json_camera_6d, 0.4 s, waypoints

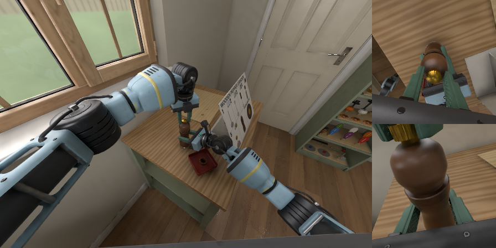R -11 57 645, -77 -13 62, 58 -56 59, 46. L -7 -18 569, -1 72 69, 94 -24 26, 33. Base. Camera 567, 0 -72 -69
{"right": {"position": [-0.011, 0.057, 0.645], "rotation": [-0.273, -0.814, -0.512, 0.576, -0.565, 0.591], "gripper": 0.046}, "left": {"position": [-0.007, -0.018, 0.569], "rotation": [-0.354, -0.649, 0.674, 0.935, -0.239, 0.260], "gripper": 0.033}, "base": [0.000, 0.000, 0.000]}

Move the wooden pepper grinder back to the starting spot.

{"right": {"position": [-0.011, 0.057, 0.645], "rotation": [-0.273, -0.815, -0.511, 0.576, -0.564, 0.592], "gripper": 0.036}, "left": {"position": [-0.007, -0.018, 0.569], "rotation": [-0.947, -0.228, 0.225, 0.320, -0.646, 0.693], "gripper": 0.033}, "base": [0.000, 0.000, 0.000]}
